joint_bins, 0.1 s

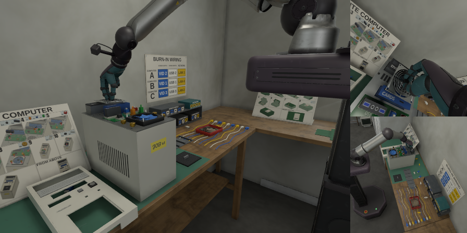R joints 0 58 34 84 90 -34 -94, 656 209 301, 0 -1 -100, 100 0 0, 10, tips 15 34 124, 24 59 125, 6 59 126, -10 40 63, -21 40 57. Torso joints 892. Base. Camera -26 614 422, 63 -73 -26, -76 -65 0

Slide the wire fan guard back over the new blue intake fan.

128 128 128 128 128 128 128 0 128 128 128 128 128 128 128 128 128 128 128 128 128 128 127 128 128 128 128
